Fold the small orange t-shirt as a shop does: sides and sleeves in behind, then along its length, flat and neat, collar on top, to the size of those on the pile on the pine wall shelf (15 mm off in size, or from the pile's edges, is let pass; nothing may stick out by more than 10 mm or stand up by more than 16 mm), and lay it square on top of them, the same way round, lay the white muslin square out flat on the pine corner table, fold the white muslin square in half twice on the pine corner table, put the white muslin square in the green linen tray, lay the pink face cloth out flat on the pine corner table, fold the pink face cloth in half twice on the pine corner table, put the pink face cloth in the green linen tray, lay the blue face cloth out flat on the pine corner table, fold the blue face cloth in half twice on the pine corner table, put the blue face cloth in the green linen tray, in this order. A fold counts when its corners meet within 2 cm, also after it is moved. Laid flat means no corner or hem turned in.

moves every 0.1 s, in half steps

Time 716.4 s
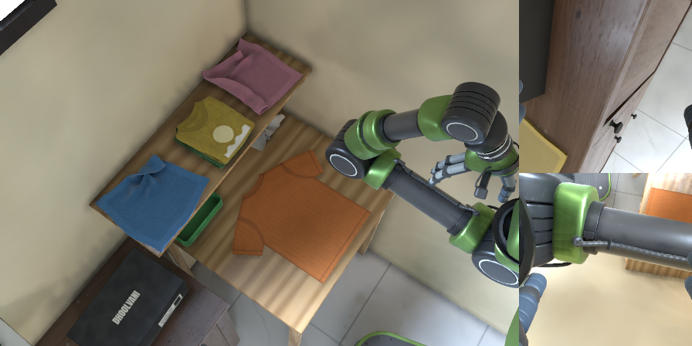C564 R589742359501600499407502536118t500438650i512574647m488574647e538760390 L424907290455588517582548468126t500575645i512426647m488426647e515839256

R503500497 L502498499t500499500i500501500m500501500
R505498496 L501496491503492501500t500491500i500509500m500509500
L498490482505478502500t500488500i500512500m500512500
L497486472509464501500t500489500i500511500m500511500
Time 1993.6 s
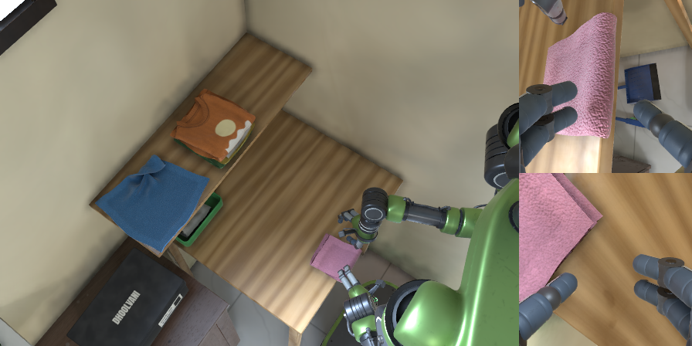C564 R549911400470590533475460588046t500468646i512530646m488531646e647849378 L551918362484563576560567457046t500532646i512469647m488470647e567840249

R468504519490544489500 L504500505
R470504517490544491500
R470504517490544491500 L503500503
R470504517490546491500 L504502505
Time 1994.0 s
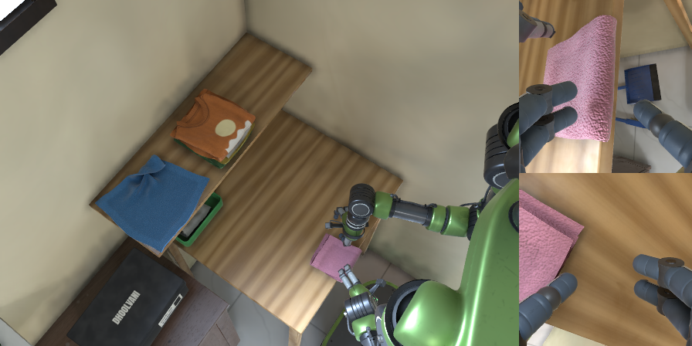C564 R545912402483593533495465594046t500468646i512530646m488531646e638851379 L552918363484563576560567457046t500532646i512469647m488470647e566841249

R470506517490546491500 L504502505
R469506515490544491500 L507502508
R469506515490544489500 L510502511
R470506517490544489500 L511502513
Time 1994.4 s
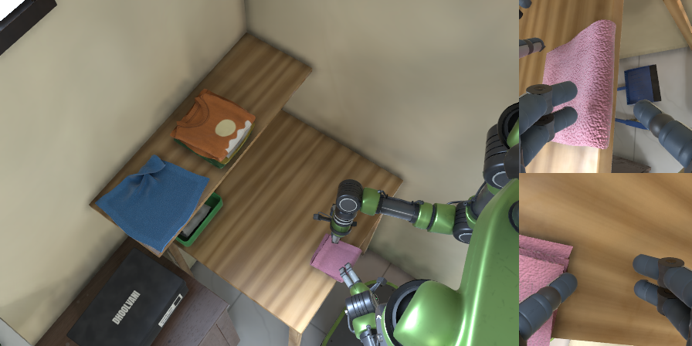C564 R540913405497595531517470594046t500468646i512530646m488531646e629852381 L553919364484563576560567457046t500532646i512469647m488470647e564841250

R470504517490544491500 L511502515
R471506514491542492500 L511504515
R474508511491536492500 L514504516
R480514505494528494500 L514502516
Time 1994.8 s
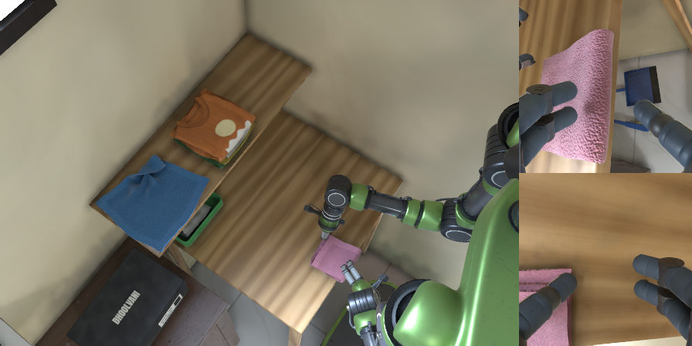C564 R536914407508596525535473590046t500468646i512530646m488531646e621852383 L554919366484563576560567457046t500532646i512469647m488470647e562842251

R485518499496520495500 L514502516
R489522491497512499500 L513502514
R494522487 L513504514
R498524488 L513504514
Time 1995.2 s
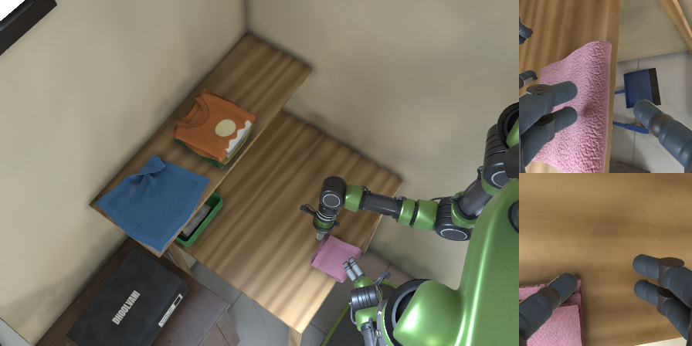C564 R534918406511597523541474587046t500468646i512530646m488531646e618852384 L556920369484563576560567457046t500532646i512469647m488470647e559843253

R499522492 L511504515
R500520494 L511502515
R501518497 L511502515
R501512497 L510502511
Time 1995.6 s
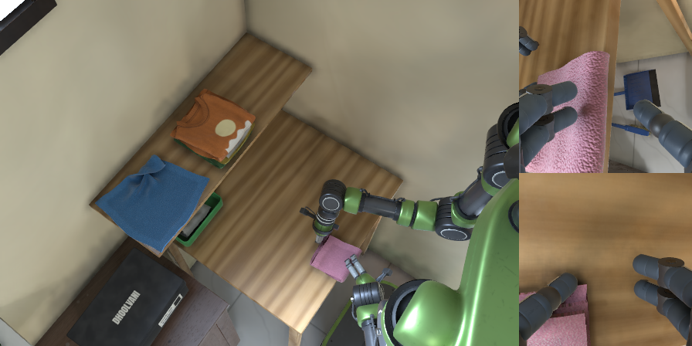C564 R534921405511597523541474587046t500468646i512530646m488531646e617852384 L558921371484563576560567457046t500532646i512469647m488470647e558844255

hold
hold
hold
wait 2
L500504500
